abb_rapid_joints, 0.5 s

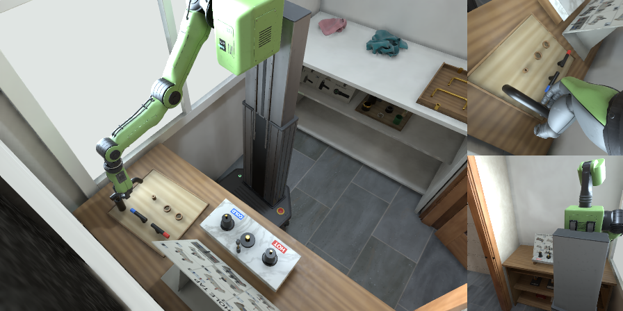R joints 41 -6 41 -70 -97, 624 -123 132, 27 -51 -81, -3 84 -54, 46, tips 15 16 125, 24 77 125, 6 77 125, -10 40 66. Torso joints 932. Camera 708 692 1160, -40 -47 -79, -73 68 -3
MoveAbsJ [40.7,-6.2,41.3,-70.4,-96.9], vmax, fine, tool0;
g_MoveTo 45.6;
Set_thumb [15.2,16.3,124.8];
Set_index [23.7,77.0,125.0];
Set_middle [6.2,76.8,125.0];
Set_ring [-9.7,40.1,65.8];
Set_torso [931.7];

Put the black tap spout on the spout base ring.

MoveAbsJ [44.6,-6.2,29.2,-62.6,-96.9], vmax, fine, tool0;
Set_thumb [15.3,16.4,124.9];
Set_index [23.6,76.6,125.1];
Set_middle [6.2,77.0,125.1];
Set_ring [-9.7,40.1,65.9];
